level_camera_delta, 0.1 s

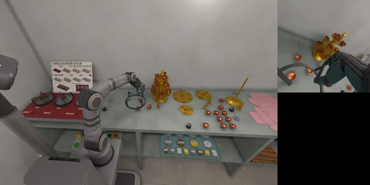R -8 601 772, -2 100 -1, 74 2 68, 24, tips 13 14 105, 12 63 105, 6 38 53. Base. Camera 1678, -3 61 79, 100 4 0

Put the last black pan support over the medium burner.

R494497502500500501485t504540485i507462484m500500500
